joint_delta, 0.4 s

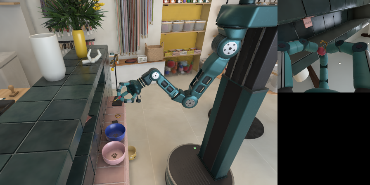R joints 19 16 118 15 -77 -72, 617 -36 208, 84 53 -12, -33 67 67, 18, tips 0 -22 136, 13 7 137, -13 7 137. Torso joints 638. Camera 686 635 642, -22 -83 -52, -97 26 0

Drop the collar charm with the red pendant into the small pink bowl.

R341616413293326427485t500502499i495499498m505499497
